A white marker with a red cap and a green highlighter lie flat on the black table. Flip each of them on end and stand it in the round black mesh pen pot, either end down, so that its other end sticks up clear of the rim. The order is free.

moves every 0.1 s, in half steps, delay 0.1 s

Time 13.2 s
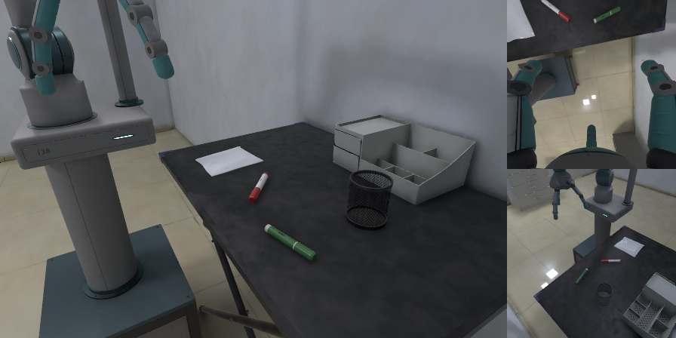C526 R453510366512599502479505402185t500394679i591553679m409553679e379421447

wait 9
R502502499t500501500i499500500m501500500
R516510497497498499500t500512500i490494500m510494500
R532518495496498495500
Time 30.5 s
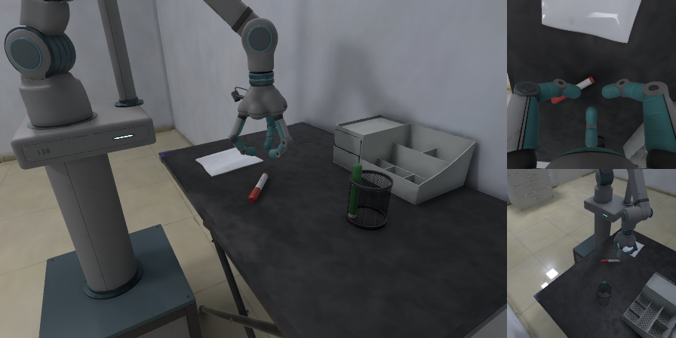C526 R506578435501600500598500521042t500469661i527515661m474515661e422440456

R500544500
R500522500499500498500
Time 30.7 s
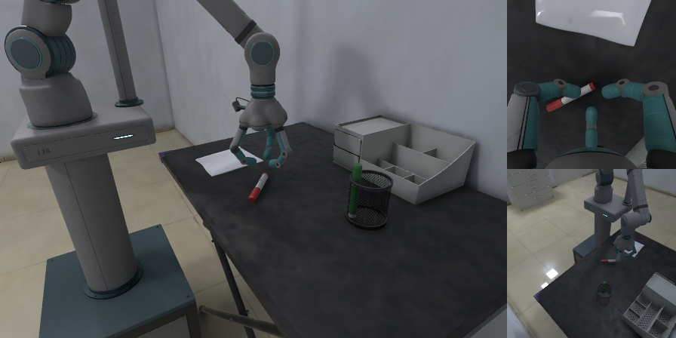C526 R505584436499600500597501523042t500469661i527515661m474515661e426444456

hold
R500498500
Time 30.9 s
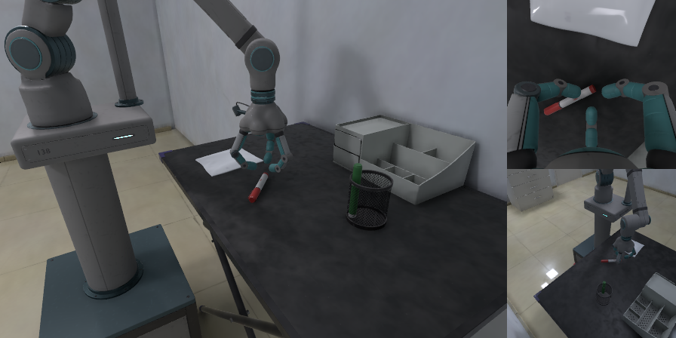C526 R505586436500600500597500523042t500469661i527515661m474515661e428445456

hold
R500502500
R502514499
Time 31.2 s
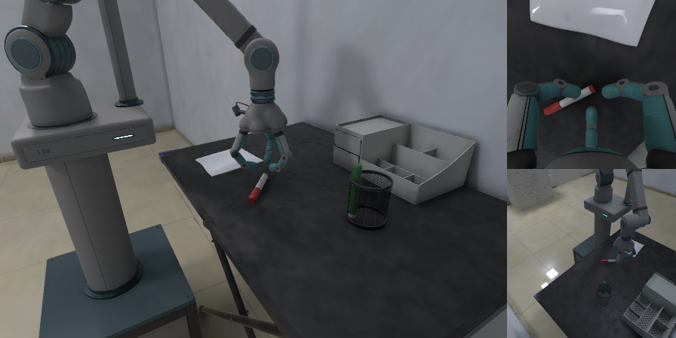C526 R505586436500600500597500523042t500469661i527515661m474515661e427445456

R503526501
R501532502
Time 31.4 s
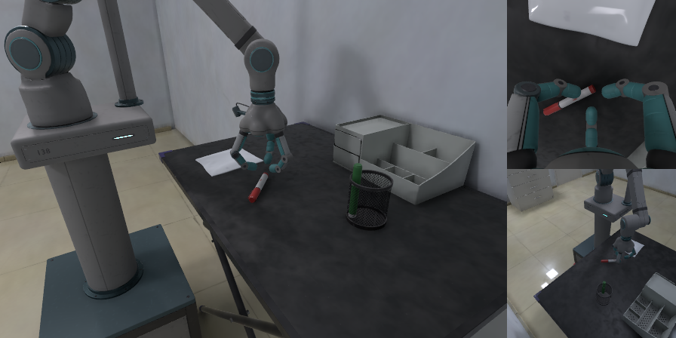C526 R506587436500600500597500523042t500469661i527515661m474515661e428445456

R501532502
R500528500
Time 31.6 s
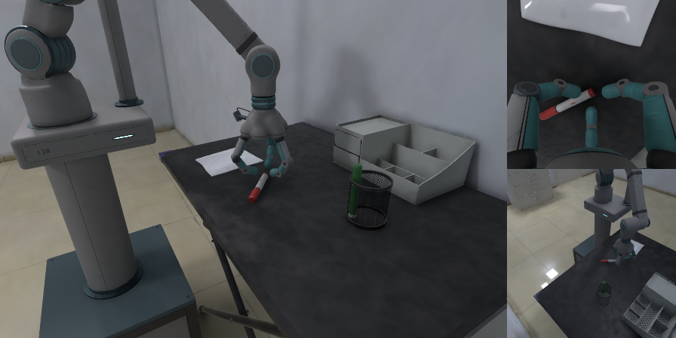C526 R506591436500600500597500523042t500469661i527515661m474515661e430447456

R500518500
R500508500
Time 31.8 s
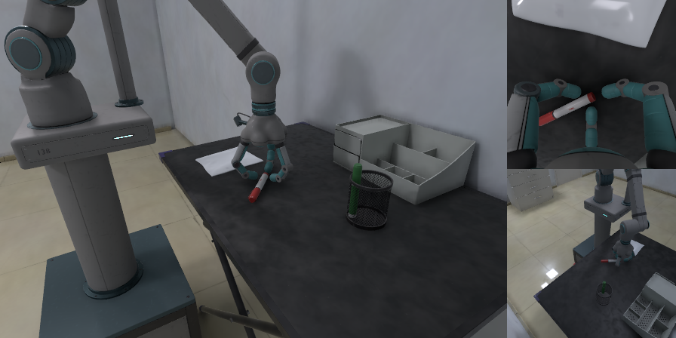C526 R506594436500600500597500523042t500469661i527515661m474515661e431449456

R500502500
hold
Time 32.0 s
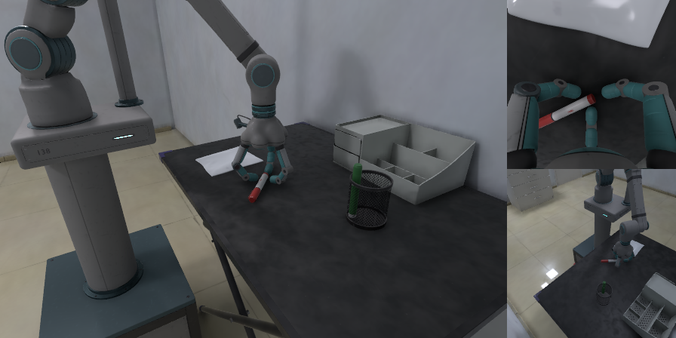C526 R506595436500600500597500523041t500469660i527515660m474515660e432450456

hold
Rt500513500i490495500m510494500
hold
Rt500511500i490494500m510494500
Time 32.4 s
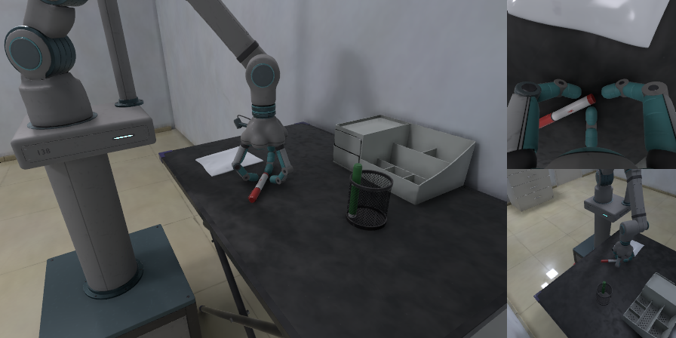C526 R506595436500600500597500523036t500472661i525514661m476514661e432450456

Rt500499500i499499500m501500500
Rt500499499i499499498m502499498
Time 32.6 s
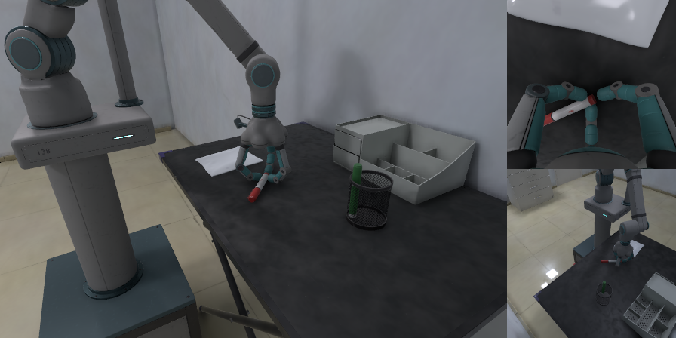C526 R506595436500600500597500523020t500481661i517510660m483510661e432450456

Rt500502497i497498496m504498496
R498492501m505497497
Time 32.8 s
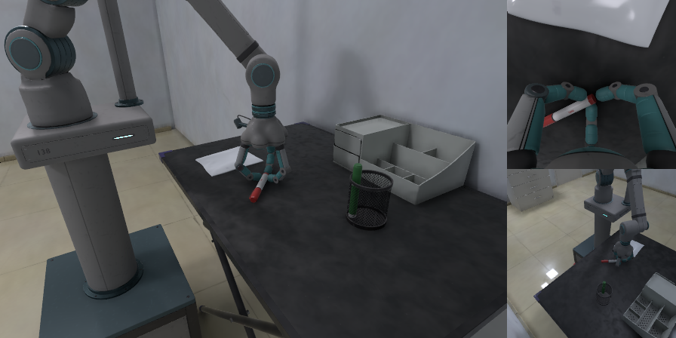C526 R506595436500600500597500522020t500480660i517510660m483510660e432450456

R500474500t500504499i496498498
R502450499499502498500m503496498
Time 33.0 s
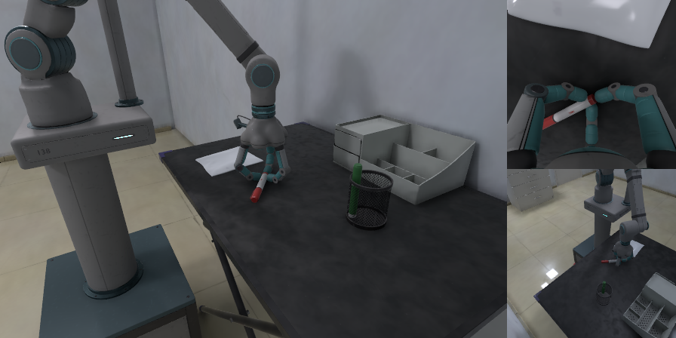C526 R506595436500600500597500522017t500481659i515509658m484510659e432449456

R500426500501504496500i498499500m503496498
R498410501501508491500t500504498i498499500m504495498
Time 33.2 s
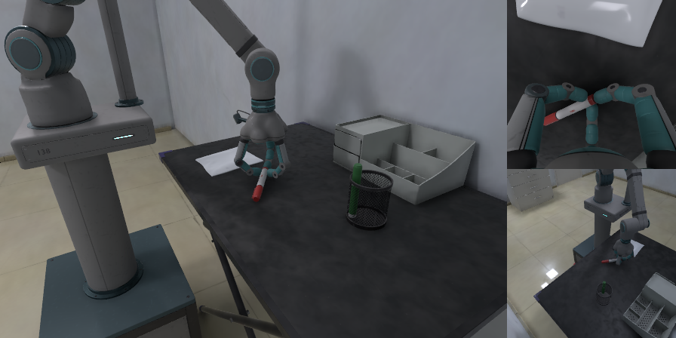C526 R506590436501600500598499522015t500482660i513508657m485510659e429447456

R497406499500516483500
R497412499501520478500m504495497
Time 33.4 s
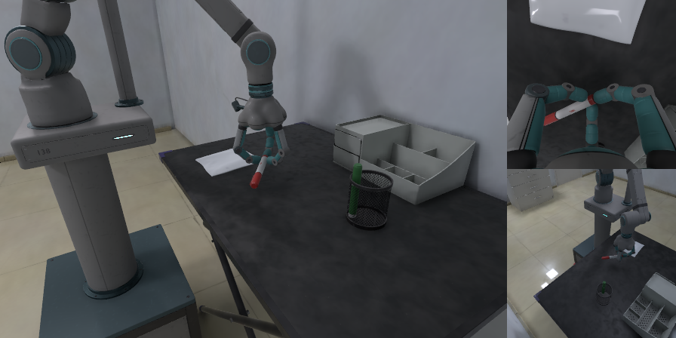C526 R506580436504600500598496519014t500482660i513507657m485510660e423441456

R497422499502522476500
R497432499502524474500i498498499
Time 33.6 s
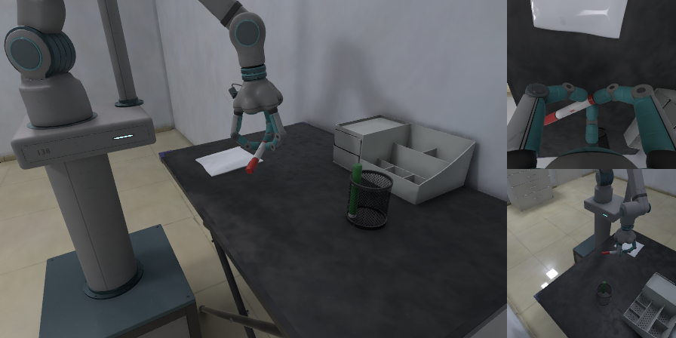C526 R506570436513599500598487512014t500482660i512507658m485510660e415435456

R497438499504524473500t500503498i499499499m503495497
R501440497505522473500t500504498i498498498
